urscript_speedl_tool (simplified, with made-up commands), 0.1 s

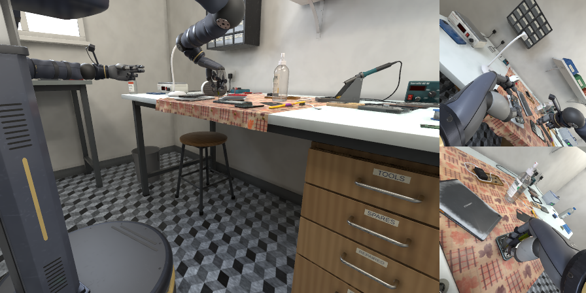R -10 40 985, 13 99 1, 99 -13 -6, 2, tips 14 38 124, 24 56 126, 5 55 124, -10 43 56, -22 42 51. L -382 -48 1110, 97 0 -24, -24 0 -97, 35, tips 15 -22 124, 24 -72 125, 6 -72 125, -10 -40 66, -22 -39 59. Base. Camera 856, 0 29 96, 100 0 0

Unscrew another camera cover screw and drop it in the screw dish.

right: speedl(in_tool([0.000, 0.002, -0.016, 0.00, 0.00, 0.00]), a=5)
right: rq_move(255)
right: set_thumb([0.000, 0.000, 0.000])
right: set_index([0.000, 0.000, 0.000])
right: set_middle([0.000, 0.000, 0.000])
right: set_ring([0.000, 0.000, 0.000])
right: set_little([0.000, 0.000, 0.000])
left: speedl(in_tool([0.000, 0.000, 0.000, 0.00, 0.00, 0.00]), a=5)
left: rq_move(163)
left: set_thumb([0.000, 0.000, 0.000])
left: set_index([0.000, 0.000, 0.000])
left: set_middle([0.000, 0.000, 0.000])
left: set_ring([0.000, 0.000, 0.000])
left: set_little([0.000, 0.000, 0.000])
set_base([0.000, 0.000, 0.00])
